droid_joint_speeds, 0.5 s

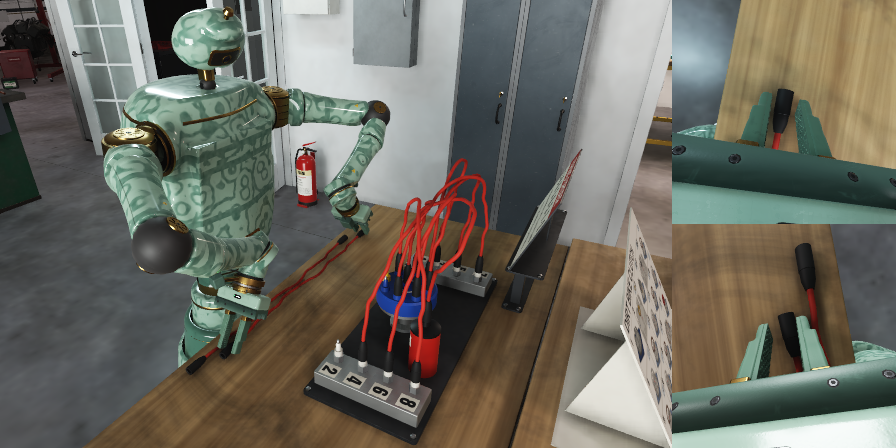R joints 88 36 -127 126 104 -120 49, 301 -280 23, 0 -58 -82, -100 -2 1, 27. L joints 89 47 -128 128 95 -118 41, 308 326 24, 3 57 -82, 100 -3 1, 27. Torso joints 338. Base. Camera 897 -833 709, -45 77 -46, 87 50 -2

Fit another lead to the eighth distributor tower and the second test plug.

[-0.04, -0.01, 0.00, -0.05, -0.04, 0.02, -0.02, 0.75, -0.05, -0.02, 0.01, -0.06, -0.06, 0.04, -0.03, 0.76, 0.000, 0.000, 0.000, 0.000]
